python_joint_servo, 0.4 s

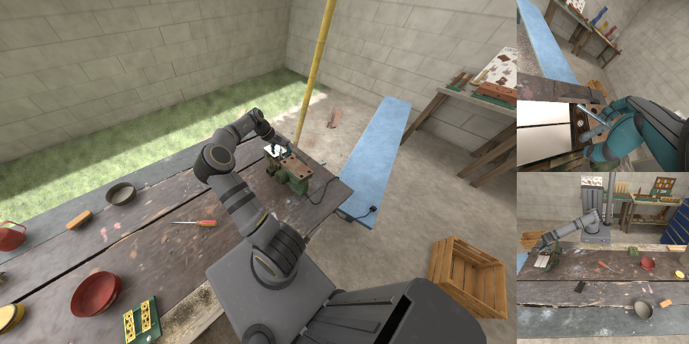R joints -12 63 -70 83 17 72 92, 383 -321 983, -5 -5 -100, -78 -62 7, 46, tips 13 10 105, 20 69 106, 6 69 106. Torso joints 593. Base. Head -38 52. Camera -1 112 1559, 49 -39 -78, -62 -78 0
arm.servo_j([-0.214, 1.100, -1.225, 1.451, 0.304, 1.259, 1.607])
arm.gripper.move(0.046)
arm.move_thumb(0.013, 0.010, 0.105)
arm.move_index(0.020, 0.069, 0.106)
arm.move_middle(0.006, 0.069, 0.106)
torso.move(0.593)
base.move(0.000, 0.000, 0.000)
head.move(-0.669, 0.899)

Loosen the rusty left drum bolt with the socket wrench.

arm.servo_j([-0.206, 1.021, -1.241, 1.459, 0.306, 1.283, 1.557])
arm.gripper.move(0.052)
arm.move_thumb(0.013, 0.007, 0.105)
arm.move_index(0.020, 0.071, 0.105)
arm.move_middle(0.006, 0.071, 0.105)
head.move(-0.667, 0.899)
